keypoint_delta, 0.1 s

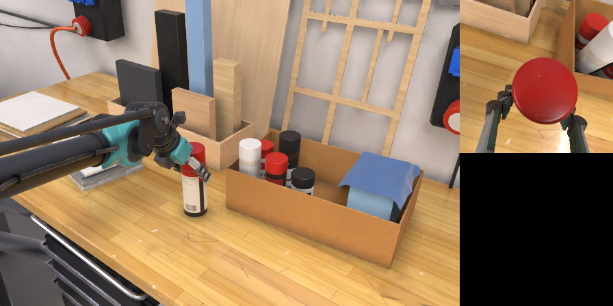R -96 592 929, 31 83 47, 84 0 -54, 65. Camera 714, 0 50 87, 100 0 0

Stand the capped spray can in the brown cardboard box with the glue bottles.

R507480496509499494490499507
